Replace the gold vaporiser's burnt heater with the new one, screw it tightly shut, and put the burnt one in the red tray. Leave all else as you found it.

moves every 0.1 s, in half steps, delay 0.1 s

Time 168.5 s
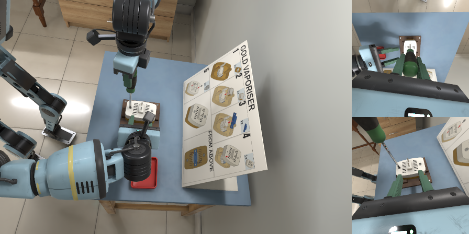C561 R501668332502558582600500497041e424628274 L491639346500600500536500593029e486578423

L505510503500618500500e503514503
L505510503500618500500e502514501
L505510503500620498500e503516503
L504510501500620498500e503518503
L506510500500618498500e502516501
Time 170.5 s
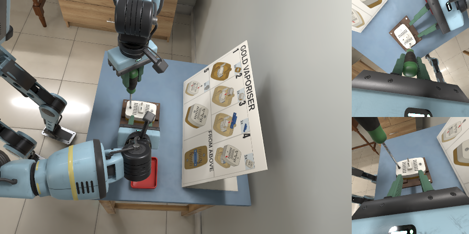C561 R501668332502558582600500497041e424628274 L492639345500600500420500439029e487587422

L500480500500494500500
L502478501500452500500
L502490501500408500500e499488502
L502498501500388500500e499488502
L503500503500384500500
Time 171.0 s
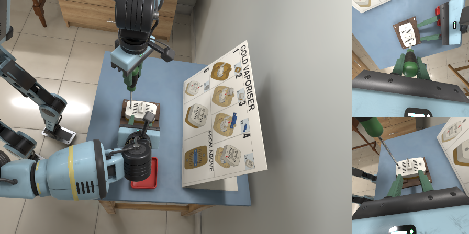C561 R501668332502558582600500497041e424628274 L492636345500600500455500411029e487585422

L501500504500382502500
L499500504502382501500e499490502
L499498504502384501500
L499498502500384500500e498486500
L499500502500382500500
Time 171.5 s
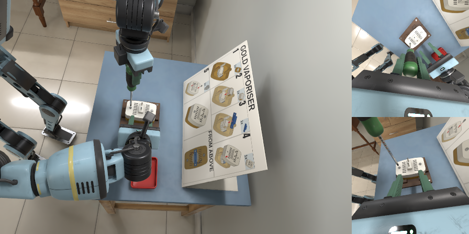C561 R501668332502558582600500497041e424628274 L492636346500600500558500418029e487583423

L499500502500382500500e498486500
L497502503500382502500
L496498501500382500500
L496500501500382500500e500488500
L496500499500384502500
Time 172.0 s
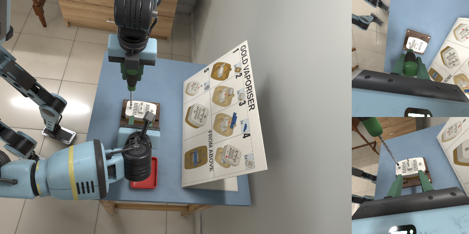C561 R501668332502558582600500497041e424628274 L492636347500600500599500514029e486580423

L496500499500384502500e495480497
L498502499500382502500
L497498497500382500500
L497498497500384500500e497486495
L499498496500384500500
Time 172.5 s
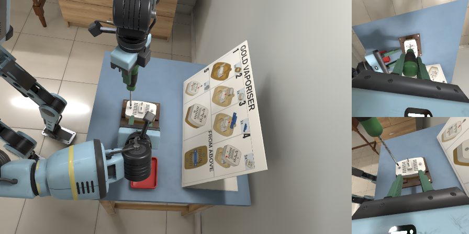C561 R501668332502558582600500497041e424628274 L491636346500600500533500594029e485576423

L499498496500382500500e494480493
L499500496500382500500
L501500496500390500500
L500504498500432500500
L500512500500474500500
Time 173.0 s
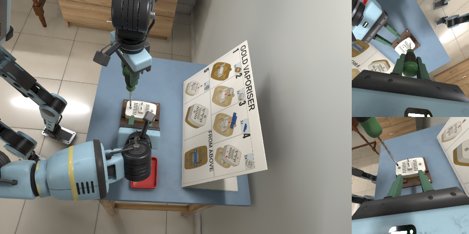C561 R501668332502558582600499497041e424628274 L491636345500600500437500577029e484572421

L500518500
L500522500500508500500
L500516502500550500500e502506500
L501512504500592500500
L501512504500614500500
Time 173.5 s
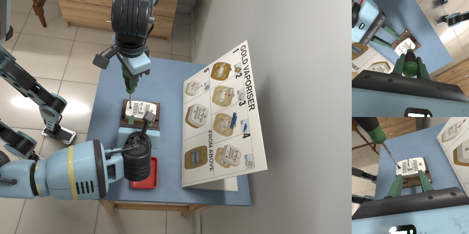C561 R500668332502558582600499497041e424628274 L491639345500600500453500588029e484573421

L501512506500618500500e505520505
L501512506500618500500e504516507
L503512505500618500500e504516507
L503512503500620498500e505520503
L505512503500620498500e505518503
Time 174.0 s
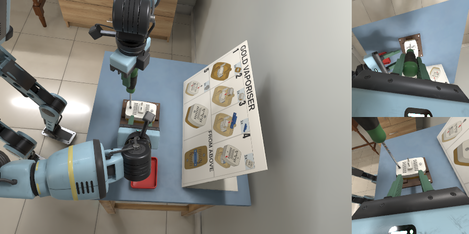C561 R500668332502558582600500497041e424628274 L491639346500600499555501583029e485577423

L505512503500618498500e502516501
L507512502500618500500e503516503
L506512500500620498500e503518497
L506512500500620498500e503518497
L506512499500618498500e502516501
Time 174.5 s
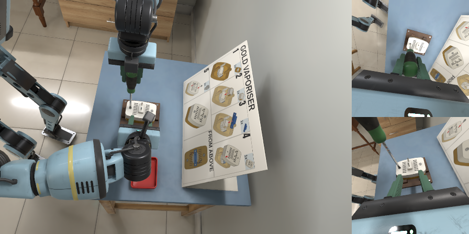C561 R500668332502558582600500497041e424628274 L492639347499600500599501489029e486580423

L506512499500618498500e502512500
L503512497500618498500e502514500
L503512497500620498500e502514500
L503512497500620498500e502514500
L503512497500618498500e502514500
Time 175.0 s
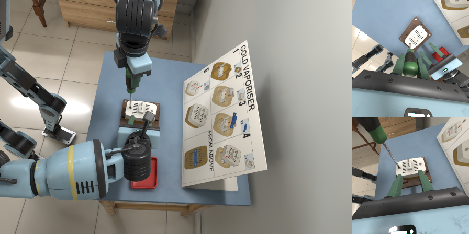C561 R501668332502558582600500497041e424628274 L492639346500600500536500407029e487583423

L501512498500618498500e502514500
L501512498500620498500e502516500
L500512498500620498500e501512498
L500512498500610500500e501510496
L500512498500570500500
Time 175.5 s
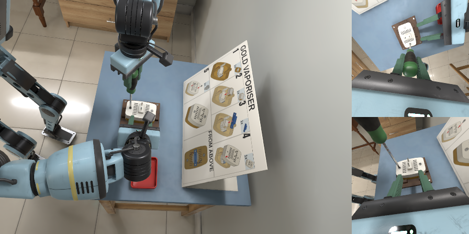C561 R501668332502558582600499497041e424628274 L492639345500600500435500424029e487585422

L500512500500528500500
hold
hold
L500496500
L500480500500492500500
L502478501500452500500
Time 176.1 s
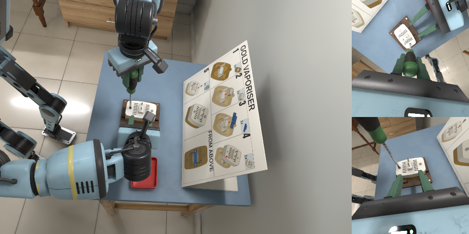C561 R501668332502558582600500497041e424628274 L492639345500600500420500439029e487586422

L502490501500410500500e499488502
L500498502500388500500e499488502
L501500504502382500500
L501500504502382501500e498486500
L501500504500384500500
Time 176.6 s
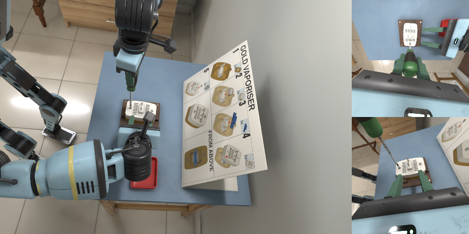C561 R501668332502558582600500497041e424628274 L492637345500600500486500401029e487583422

L499498502500384500500
L499500504500382500500e499488502
L499500504500382502500
L499500502500382502500
L496500501500382502500e496486499
